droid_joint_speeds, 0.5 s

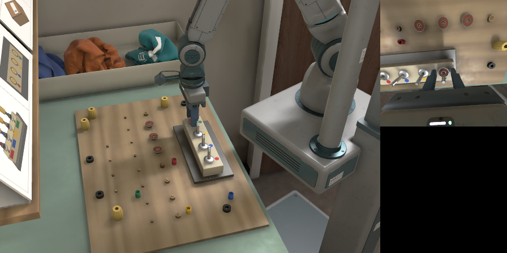R joints -53 28 2 130 -2 23 -12, 274 307 71, -1 -1 -100, 93 -36 -1, 35. Torso joints 517. Base. Camera -543 916 867, 63 -46 -63, -59 -81 0

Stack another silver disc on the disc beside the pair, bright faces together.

[0.01, -0.14, 0.01, -0.03, 0.00, 0.17, -0.01, 0.65, 0.000, 0.000, 0.000, 0.000]
